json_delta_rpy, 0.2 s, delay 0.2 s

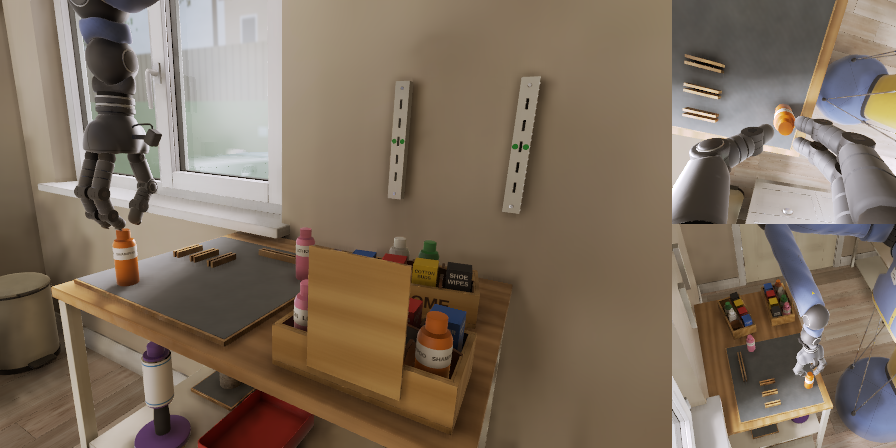R 558 136 140, -4 -1 -100, -98 -19 4, 25, tips 0 -25 177, 15 23 178, -15 23 178. Base. Camera 178 -525 300, 85 48 -24, 50 -87 4

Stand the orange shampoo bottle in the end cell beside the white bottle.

{"arm": {"position": {"x": 0.4, "y": 0.5, "z": -11.2}, "grip": 0.20}}
